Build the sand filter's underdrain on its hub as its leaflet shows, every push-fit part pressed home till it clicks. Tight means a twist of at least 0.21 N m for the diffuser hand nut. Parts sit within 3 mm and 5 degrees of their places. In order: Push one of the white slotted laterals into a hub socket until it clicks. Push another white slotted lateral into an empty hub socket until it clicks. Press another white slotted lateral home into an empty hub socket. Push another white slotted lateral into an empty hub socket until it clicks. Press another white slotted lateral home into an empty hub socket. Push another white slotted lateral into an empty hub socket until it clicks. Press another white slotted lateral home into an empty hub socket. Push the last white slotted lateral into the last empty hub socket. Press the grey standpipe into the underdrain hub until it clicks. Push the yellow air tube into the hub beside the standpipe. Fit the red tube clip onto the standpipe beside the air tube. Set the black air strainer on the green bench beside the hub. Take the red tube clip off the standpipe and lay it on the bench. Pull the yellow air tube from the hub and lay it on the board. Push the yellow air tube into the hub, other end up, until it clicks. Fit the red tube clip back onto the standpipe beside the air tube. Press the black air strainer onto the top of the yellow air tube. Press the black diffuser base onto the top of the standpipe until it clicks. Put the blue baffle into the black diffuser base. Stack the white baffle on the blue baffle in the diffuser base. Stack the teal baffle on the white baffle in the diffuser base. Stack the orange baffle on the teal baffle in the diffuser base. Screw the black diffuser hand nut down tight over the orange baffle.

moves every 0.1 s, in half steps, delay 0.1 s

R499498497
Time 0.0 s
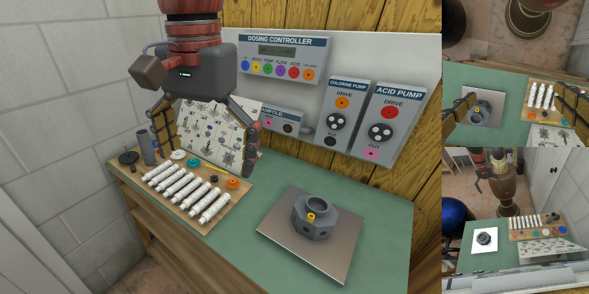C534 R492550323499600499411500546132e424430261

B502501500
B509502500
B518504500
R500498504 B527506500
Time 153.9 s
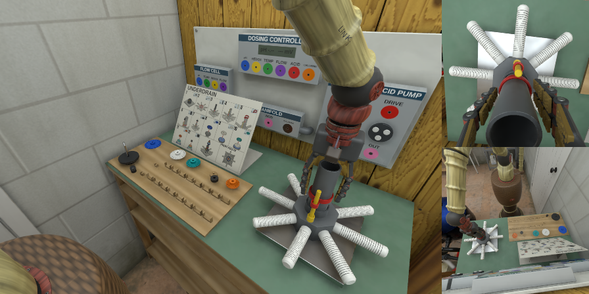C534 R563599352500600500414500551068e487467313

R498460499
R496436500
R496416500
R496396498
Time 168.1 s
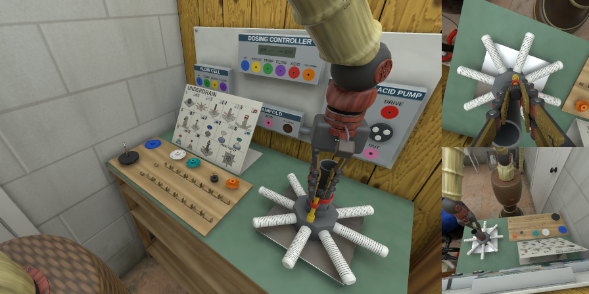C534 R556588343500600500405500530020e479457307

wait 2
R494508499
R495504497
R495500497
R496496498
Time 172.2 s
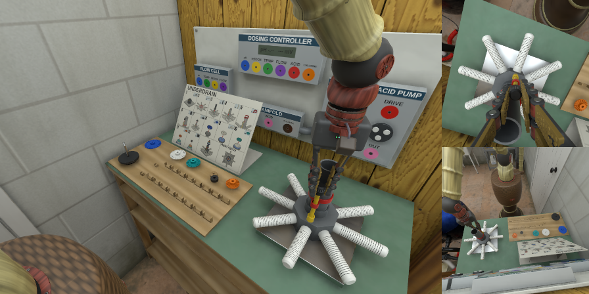C534 R556587343499600500405500530020e478456306

R496512500
R496512500
R495518497
R495522497
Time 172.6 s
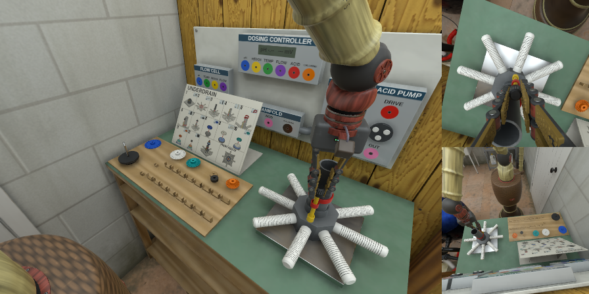C534 R556588343500600500405500530020e479457307

hold
hold
hold
R495514497
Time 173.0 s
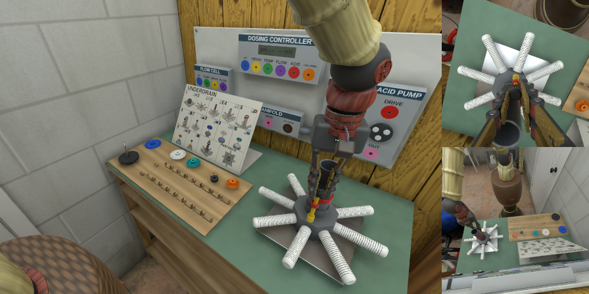C534 R556588344500600500405500530020e479458307

R495506497
R495500497
R495498497
R495494497
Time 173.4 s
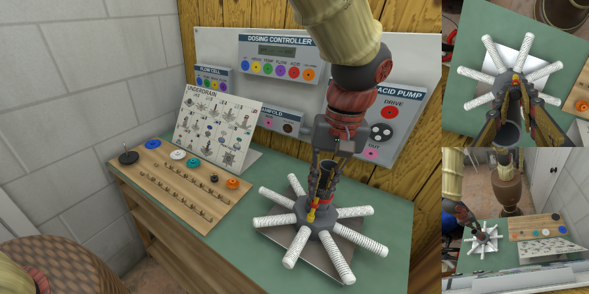C534 R556588343499600500405499530020e479457307

hold
R496492498
hold
hold
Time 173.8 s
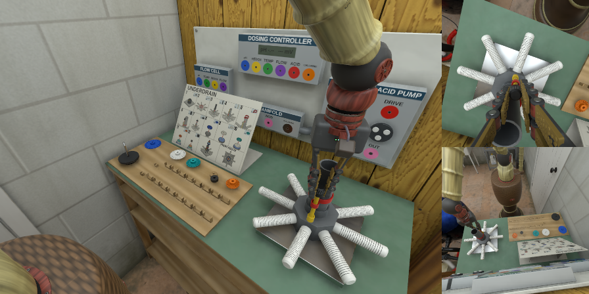C534 R556588343499600500405499530020e479457306

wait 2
R496486498
R496478498
R496468498
R496468500
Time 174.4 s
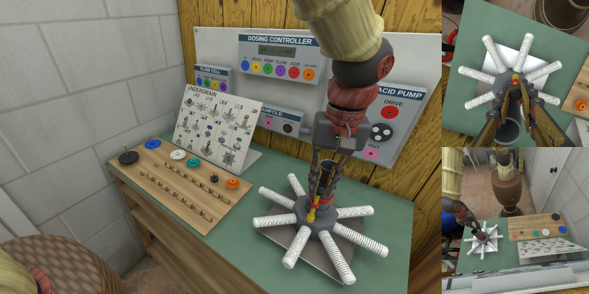C534 R556585343499600500405499530020e477455306

R497478501
hold
R498498499
hold
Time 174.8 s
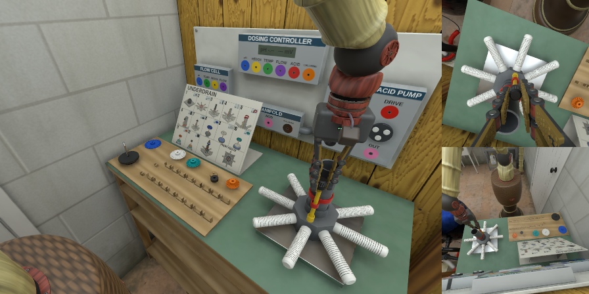C534 R556582343499600500405499530020e477454306

hold
hold
R487490480
R482488460
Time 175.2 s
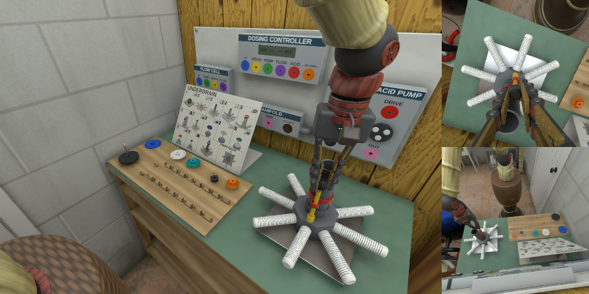C534 R555582342499600500405499530020e476454305

R484504428
R494530403
R509558391
R520576392
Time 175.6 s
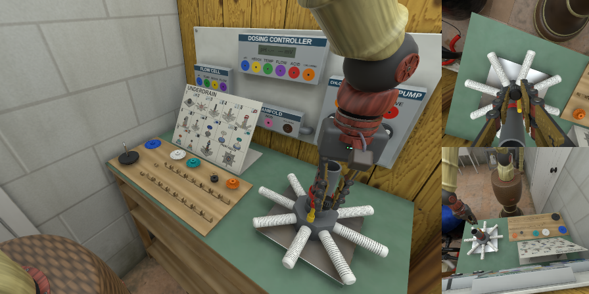C534 R554587325499600501405499530020e477453297

R527588400
R526594406
R523600413
R521604421
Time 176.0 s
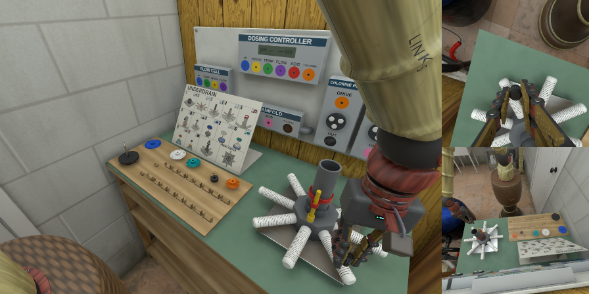C534 R560607306498600501405498530020e488463291

R518608437
R513604455500500496500
R505584476
R500556491
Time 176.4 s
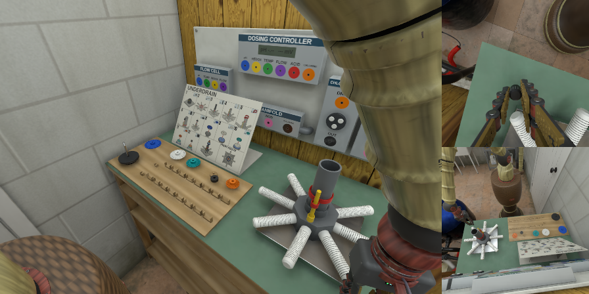C534 R563628296499600501405499531020e498476287

R500524500
R497508501
R498498499
hold
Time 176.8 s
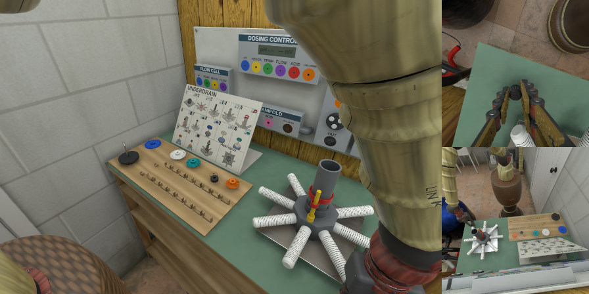C534 R563631296500600501405500530020e500478287

hold
hold
R497502501498500499500
R498508504
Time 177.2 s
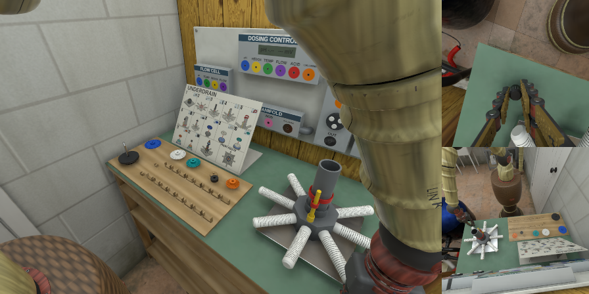C534 R564632296500600500405500530020e500479287

R498510504
R500506500
hold
R496498498
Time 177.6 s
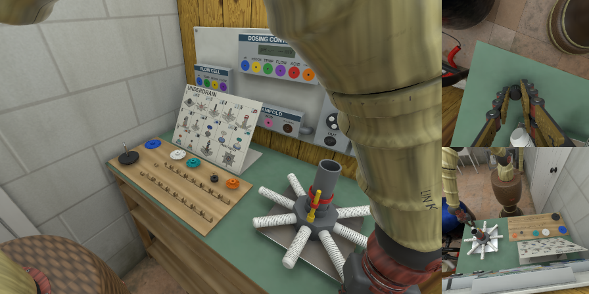C534 R564634296500600500405500530020e501480288

R496496498500500500500
hold
hold
R498498499500500500512
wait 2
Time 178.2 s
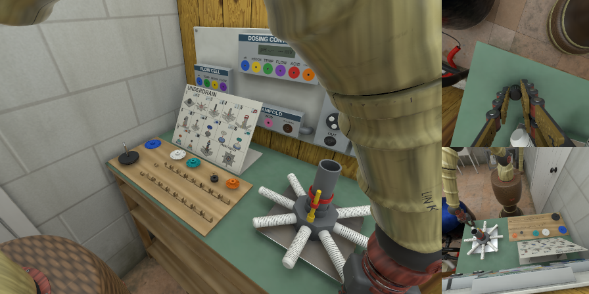C534 R564634296500600500405500530020e501480288

hold
hold
R497496501
hold
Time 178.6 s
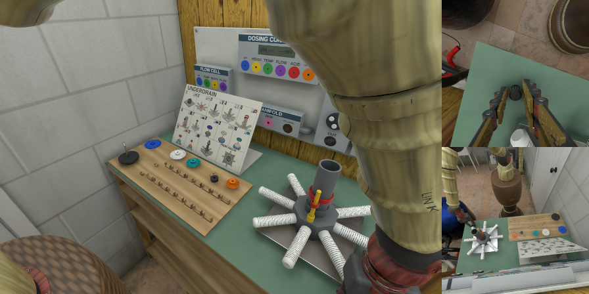C534 R564634296500600500405500530032e501480288

hold
R496484498
R498460499
R497428501
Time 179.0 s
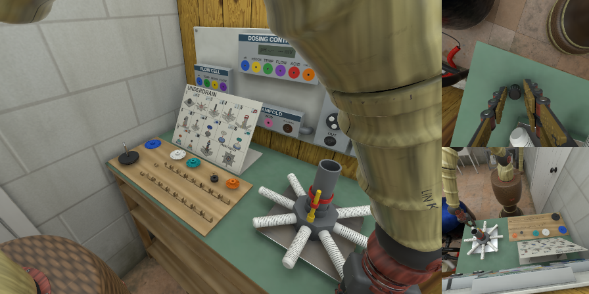C534 R564631296500600500405500530032e499478287

R497398505500504500500
R496380513500506500500
R499372524500508500500
R498374539500510500500
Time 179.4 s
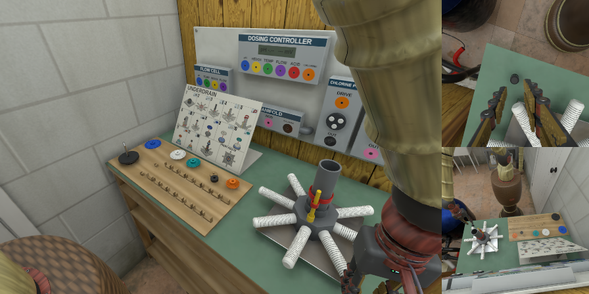C534 R563609299501600500406501534032e490465288

R498376553501510503500
R498382568501510503500
R499390580502510501500
R497402592502510501500
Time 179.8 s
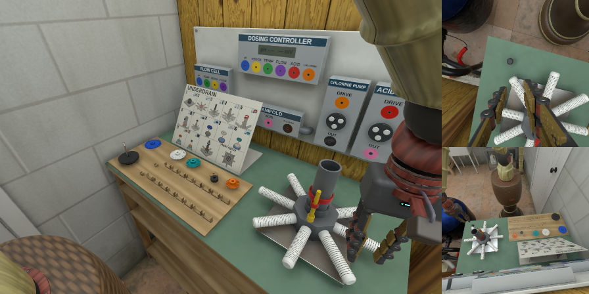C534 R563586312501600500408501540032e480454292

R495410600502510501500
R495420609502510501500
R496426612500508500500
R496438612502508501500
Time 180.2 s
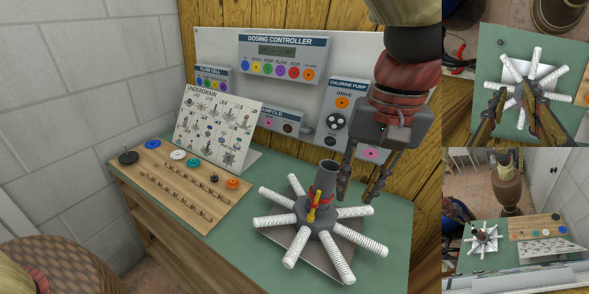C534 R563570333501600500411501546032e476451300

R496454607502508501500
R496478585503508499500
R496506554
R497516525
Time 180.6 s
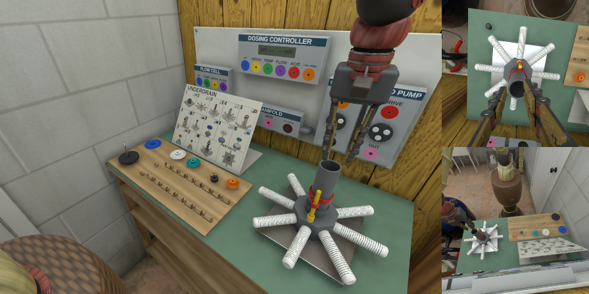C534 R563566351501600500414501551032e476453307

R496510507502502501500
hold
hold
hold
